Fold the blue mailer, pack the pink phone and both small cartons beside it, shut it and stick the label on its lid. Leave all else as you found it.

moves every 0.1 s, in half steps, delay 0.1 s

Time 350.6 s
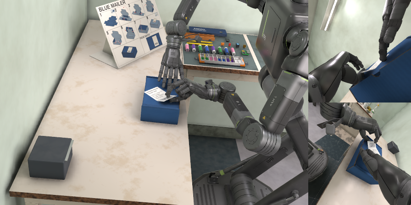C533 R540699610499600502490502401028t555604574i527643596m504651604r482645598l460624584e573608689 L536691563418552476554584501014t515467624i523438626m506438625r490460566l478461559e608685498

L504496500500524498500
Rm510487511 L500500500500530498500t504521501
Rm509486511 L500506500500534498500t503517501
Rm508487511 L500510498500536500500t503513501e490458439
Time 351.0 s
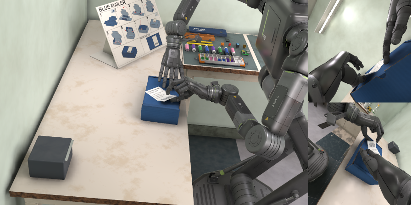C533 R541699611499600502491502400029t555604574i527643596m511652604r482645598l460624584e573608689 L536688563415553491553584490025t516478626i523438626m506438625r490460566l478461559e608680488

Rm507488511 L500510498500538500500t503511500
L498510500500538498500t503508500
Rm506488510 L496510500500538498500t502507500
Rm505488510 L496508500500538500500t502505501
